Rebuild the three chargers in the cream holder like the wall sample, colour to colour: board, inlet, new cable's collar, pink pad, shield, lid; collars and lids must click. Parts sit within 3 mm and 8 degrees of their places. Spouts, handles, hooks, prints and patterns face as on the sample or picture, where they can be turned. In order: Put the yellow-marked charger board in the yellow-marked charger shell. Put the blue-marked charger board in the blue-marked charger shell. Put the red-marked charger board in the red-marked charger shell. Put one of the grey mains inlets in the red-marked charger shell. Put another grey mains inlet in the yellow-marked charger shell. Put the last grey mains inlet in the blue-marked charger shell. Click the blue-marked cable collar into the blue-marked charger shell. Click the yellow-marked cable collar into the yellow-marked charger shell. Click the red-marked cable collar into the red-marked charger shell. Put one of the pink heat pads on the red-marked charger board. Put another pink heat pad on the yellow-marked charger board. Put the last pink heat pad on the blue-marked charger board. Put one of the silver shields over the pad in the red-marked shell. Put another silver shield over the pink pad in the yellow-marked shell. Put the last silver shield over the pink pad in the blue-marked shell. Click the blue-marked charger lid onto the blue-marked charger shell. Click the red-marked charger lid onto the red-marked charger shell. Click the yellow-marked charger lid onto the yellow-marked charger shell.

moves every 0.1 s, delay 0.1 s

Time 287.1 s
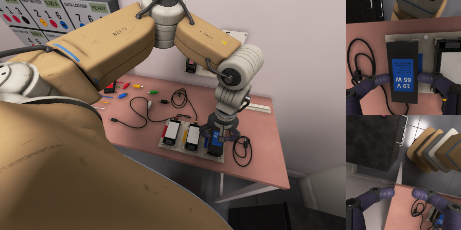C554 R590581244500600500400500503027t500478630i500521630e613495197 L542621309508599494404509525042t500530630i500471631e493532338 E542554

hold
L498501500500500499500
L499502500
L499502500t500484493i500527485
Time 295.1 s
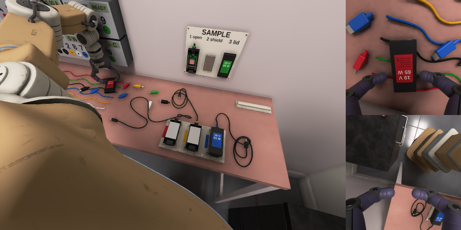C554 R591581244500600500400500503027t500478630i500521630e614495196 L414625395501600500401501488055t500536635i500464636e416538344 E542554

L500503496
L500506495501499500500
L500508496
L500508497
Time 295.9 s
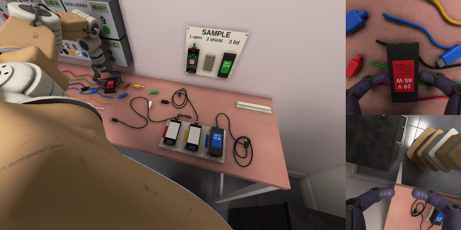C554 R591581244500600500400500503027t500478630i500521630e614495196 L414631394500600500401500487055t500536635i500464636e415540343 E542554

L500498498
Lt500497497i500505495
Lt500495495
hold
Li500504498
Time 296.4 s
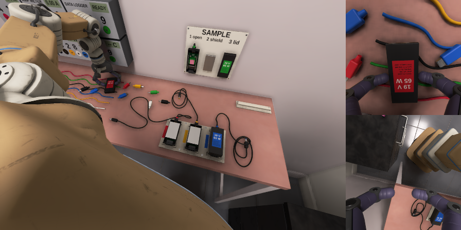C554 R591581244500600500400500503027t500478630i500521630e614495196 L414631394500600500401500487047t500533632i500468632e415540343 E542554

Lt500500502i500505499
Lt500492501i500516495
Lt500484497i500524490
Lt500481494i500524489
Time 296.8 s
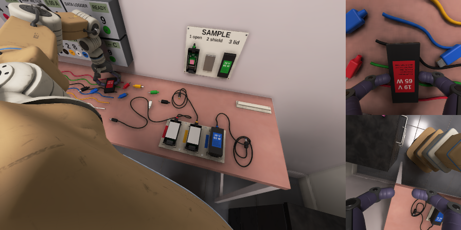C554 R591581244500600500400500503027t500478630i500521630e614495196 L414631394500600500401500487044t500532633i500472631e415540343 E542554

Lt500481491i500525487
Lt500481488
hold
hold
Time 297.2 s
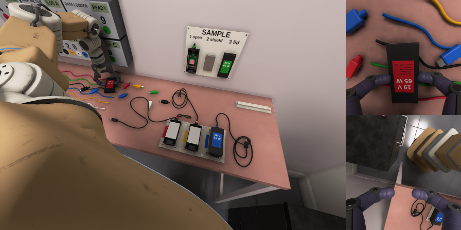C554 R591581244500600500400500503027t500478630i500521630e614495196 L414631394501600500401501487042t500531632i500472630e415540344 E542554

hold
hold
L499499498
hold
Lt500483491
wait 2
L500493498
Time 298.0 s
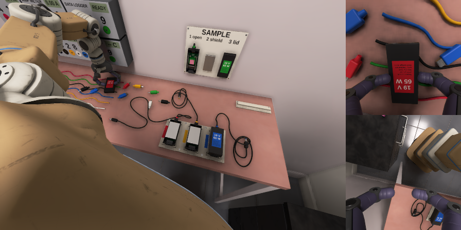C554 R591581245500600500400500503027t500478630i500521630e614495197 L414631394501600500401501487043t500531631i500472630e415540344 E542554

L501486497
L507475494500501500500
L514468488
L526471480500501500500t500483493i500525487
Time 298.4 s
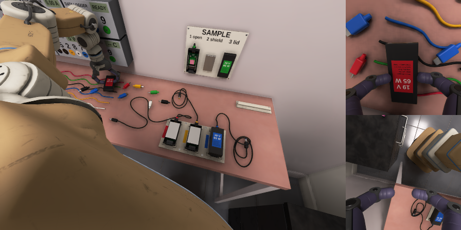C554 R591581244500600500400500503027t500478630i500521630e614495196 L415625393501600500401501487035t500527629i500476629e413538342 E542554

L536480473500502500500t500491500i500510499
L539488471500503500500t500507508i500493512
L526495481499502500500t500506507i500494512
L510498492t500502504i500496508
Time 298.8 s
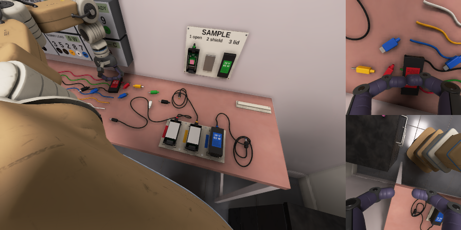C554 R591581244500600500400500503027t500478630i500521630e614495197 L429616384500600501400500490000t500512625i500497622e406536338 E542554

Lt500495501i500502503
Lt500493501i500504501
Lt500494500
Lt500499500i500497500
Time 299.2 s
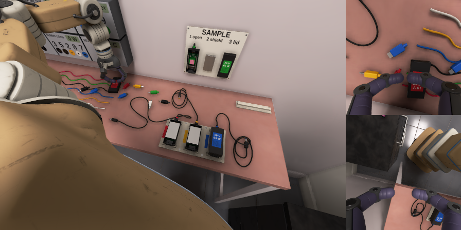C554 R591581245500600500400500503027t500478630i500521630e614495197 L431616383500600500400500491002t500513630i500494631e406536338 E542554

L500498499t500513501i500482500
L499497500t500523501i500473500
L497497502
L496498504501501500500
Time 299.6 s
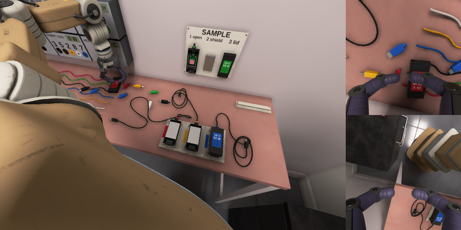C554 R591581245500600500400500503027t500478630i500521630e614495197 L431616383500600500400500491023t500522631i500482631e407535338 E542554

L494499507502502500500
Re500500501 L492499509502503500500e505495503
L490500512502504500500
L488501515502504500500
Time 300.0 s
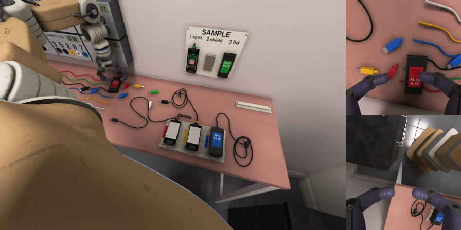C554 R591581245500600500400500503027t500478630i500521630e614495196 L428616386501600501400501493049t500533631i500468631e407535339 E542554

L487504515502504500500
L488506514502504499500
L490509512502504499500
L492510509502503500500
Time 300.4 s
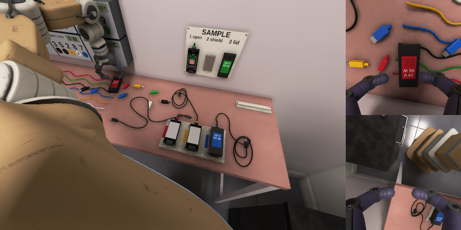C554 R591581244500600500400500503027t500478630i500521630e614495196 L423619393502600503400502500049t500533631i500468631e411534341 E542554

L496509505
L498508501501501500500
L499506499
L500503499
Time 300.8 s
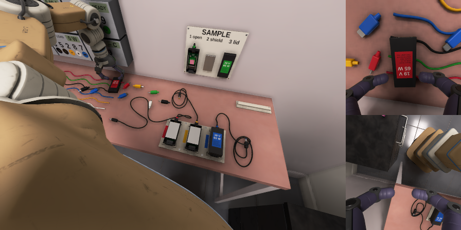C554 R591581244500600500400500503027t500478630i500521630e614495196 L421624396502600505400502503049t500533631i500468631e413535342 E542554

hold
hold
L500502499
L499507499
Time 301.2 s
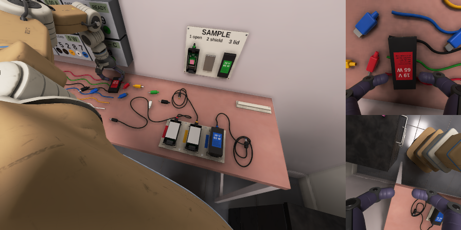C554 R591581244500600500400500503027t500478630i500521630e614495196 L421625397502600505400502503049t500533631i500468631e414536343 E542554

L499509499
L500508498
L501506498
L501504498501499500500
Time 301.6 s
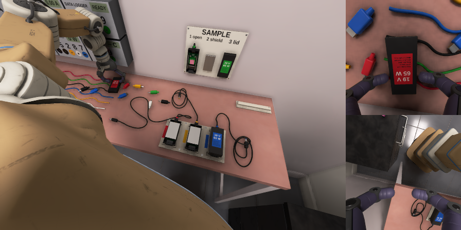C554 R591581244500600500400500503027t500478630i500521630e614495196 L420629397502600505400502503049t500533631i500468631e415537343 E542554

L500501499
L500498498500500500500
L500498498
Lt500495499i500505499
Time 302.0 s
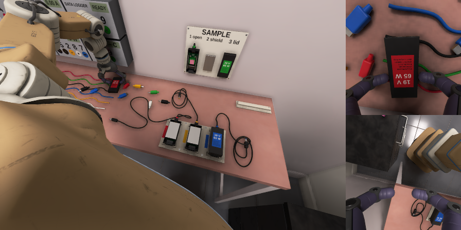C554 R591581244500600500400500503027t500478630i500521630e614495196 L421631397502600505400502502049t500533631i500468631e415538343 E542554

hold
hold
Lt500499499i500503499
Lt500497498i500507497
Lt500494498i500511496
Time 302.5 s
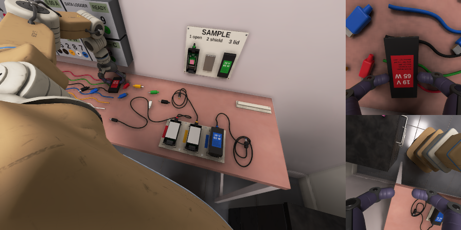C554 R591581244500600500400500503027t500478630i500521630e614495196 L420631397502600505400502503045t500531631i500469631e415538343 E542554

hold
Li500508499
Lt500496499i500505500
hold
Li500506499
L500498498
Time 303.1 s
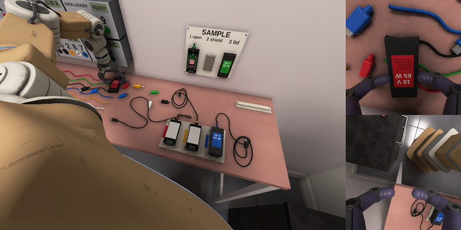C554 R591581245500600500400500503027t500478630i500521630e614495197 L420630397502600505400502503043t500530630i500471630e415538343 E542554

L500492498
L501485497
L508474492
L517466484
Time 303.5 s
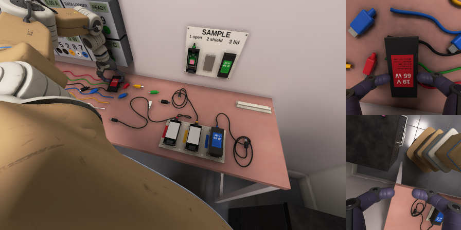C554 R591581244500600500400500503027t500478630i500521630e614495196 L421626396502600505400502502043t500530630i500471631e414537343 E542554

L528471475500501500500
L538480469500502500500
L542490467500502500500
L545495465499503500500
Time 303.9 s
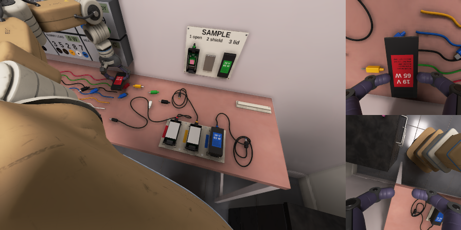C554 R591581244500600500400500503027t500478630i500521630e614495197 L434616387502600507400502504043t500530630i500471631e407535338 E542554

L546499465499504500500
L546499465499504499500
L545499464499504499500
L546499464499505499500
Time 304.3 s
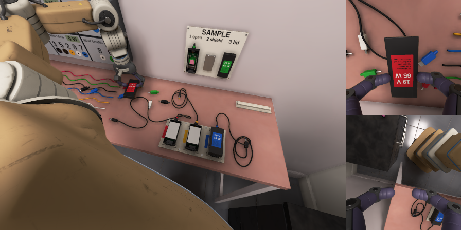C554 R591581245500600500400500503027t500478630i500521630e614495197 L453616373502600507400501510043t500530630i500471631e409534340 E542554

L546500465499505499500
L546499464499505499500e532487515
L544499462499505499500e538485514
L541499461499505499500
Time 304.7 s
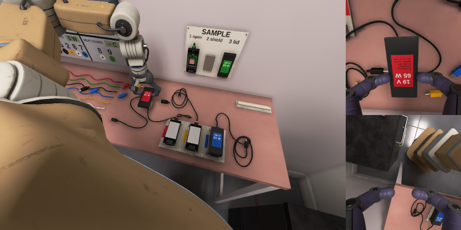C554 R591581245500600500400500503027t500478630i500521630e613495197 L473615359503600507401501517043t500530630i500471631e420530345 E542554

L539499458499504499500
L537499456499503500500e550487509
L533499454499503500500e551486506
L529500452e552491502
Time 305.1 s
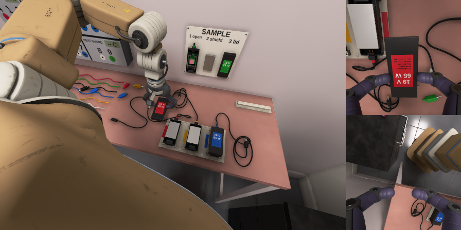C554 R591581245500600500400500503027t500478630i500521630e613495197 L489616342503600507403501522043t500530630i500471631e439526350 E542554

L525504454499502499500t500496499i500507497e551498498
L521507460t500494499i500509497
L513509474
L506510487t500493498i500511496
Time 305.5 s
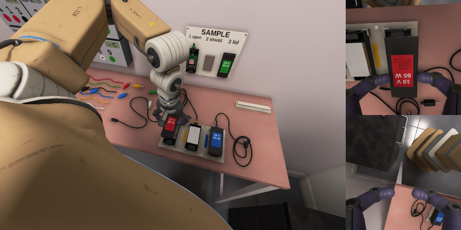C554 R590581245500600500400500503027t500478630i500521630e613495197 L499618324504600506403502525042t500530630i500471631e460524350 E542554

L502506495
Lt500493497i500513495
L499499499
hold
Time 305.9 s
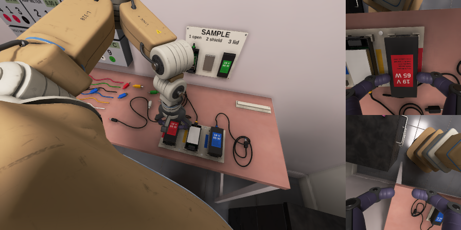C554 R590581244500600500400500503027t500478630i500521630e613495197 L501621322504600506403502524042t500530631i500471631e465526350 E542554

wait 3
L499499500
hold
L499499500
hold
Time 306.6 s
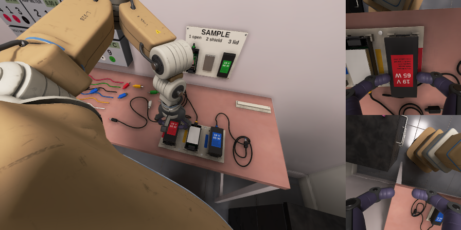C554 R591581245500600500400500503027t500478630i500521630e613495197 L501621322504600506403502524042t500530630i500471631e464526350 E542554

hold
hold
L498499499499500499500
L497499500498501497500
hold
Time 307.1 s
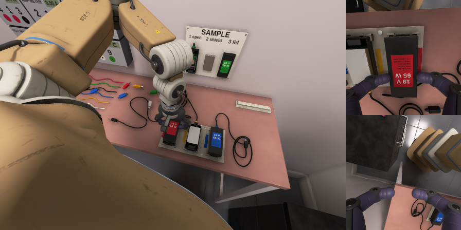C554 R590581245500600500400500503027t500478630i500521630e613495197 L500621322504600505403503525042t500530630i500471631e463526350 E542554

L498500499
L499502499
L500502499
hold
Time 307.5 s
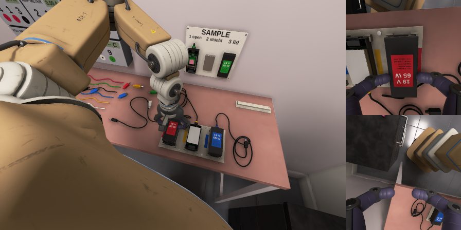C554 R591581245500600500400500503027t500478630i500521630e613495197 L500622323507600504403505525042t500530630i500471631e461527351 E542554

hold
hold
L499501499499500500500t500489496i500519492
L499503498t500484493i500525487
L499503499
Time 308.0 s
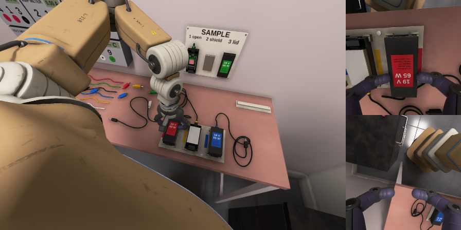C554 R591581245500600500400500503027t500478630i500521630e613495197 L500623323507600503403505525042t500530630i500471631e461528351 E542554

L500503499i500526487
L500506499
L499510499
L499513499
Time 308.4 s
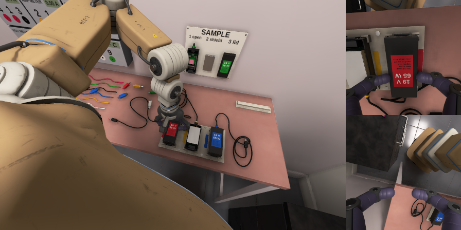C554 R591581245500600500400500503027t500478630i500521630e613495197 L500624323507600503403506525042t500530630i500471630e461530351 E542554

L498515499
Li500525491
hold
L497503500
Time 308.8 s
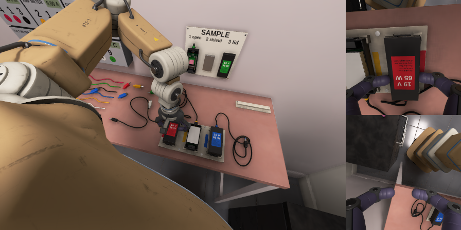C554 R591581245500600500400500503027t500478630i500521630e613495198 L501626323507600503403506525044t500532629i500471626e461531352 E542554

L497497500
L497492500
L497489499
L498491499i500526488
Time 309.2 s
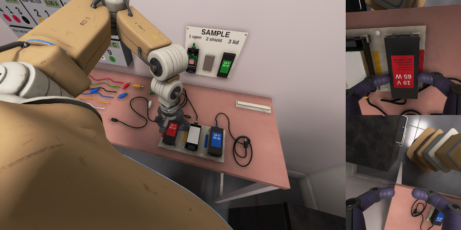C554 R591581245500600500400500503027t500478630i500521630e613495197 L500624322507600503403506525043t500530630i500471630e460530351 E542554

hold
L499498499i500527486
hold
hold
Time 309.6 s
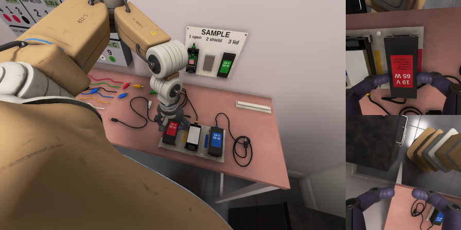C554 R591581245500600500400500503027t500478630i500521630e613495197 L500623322507600503403506525042t500529631i500470631e460529351 E542554

hold
L500501499
L500504499t500488495i500521490
Lt500496499i500508498
Lt500501500i500499500
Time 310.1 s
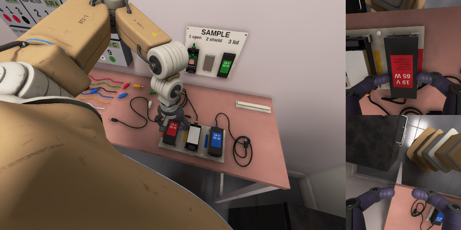C554 R591581245500600500400500503027t500478630i500521630e613495197 L500624322506600503403506525042t500529631i500470631e461529351 E542554

Lt500504500i500497501
Lt500504500i500496502
L499499499
Lt500502501i500499500
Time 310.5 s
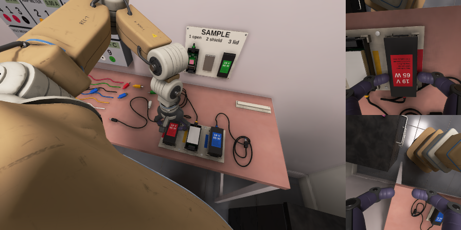C554 R590581244500600500400500503027t500478630i500521630e613495197 L500624322507600503403506525047t500532631i500468632e461530351 E542554

Lt500501501
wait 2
L500493499t500502502i500497503
L499486499
L499477499t500501502i500498503e497480497
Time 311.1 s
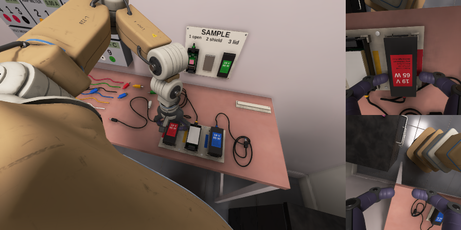C554 R591581245500600500400500503027t500478630i500521630e613495197 L500623322507600503403506525051t500534632i500467632e460529351 E542554

L499470499
L499474499
L499483499
L500491499t500501501
